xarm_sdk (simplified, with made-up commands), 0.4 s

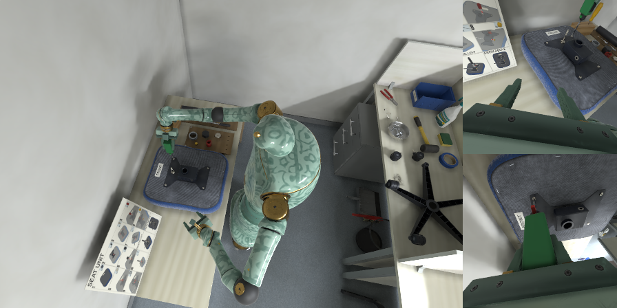R 582 -180 241, 3 43 -90, -100 7 0, 42. L 419 208 186, 53 -56 -64, -74 -67 -1, 72. Base. Camera 263 524 1517, -3 -47 -88, -100 -2 4
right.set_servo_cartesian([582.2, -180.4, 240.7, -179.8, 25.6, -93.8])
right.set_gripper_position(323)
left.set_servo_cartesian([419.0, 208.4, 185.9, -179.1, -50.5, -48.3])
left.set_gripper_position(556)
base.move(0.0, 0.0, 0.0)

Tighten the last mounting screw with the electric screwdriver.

right.set_servo_cartesian([581.2, -180.8, 233.4, -179.8, 25.5, -93.8])
right.set_gripper_position(256)
left.set_servo_cartesian([419.9, 208.2, 185.5, -179.1, -50.4, -48.2])
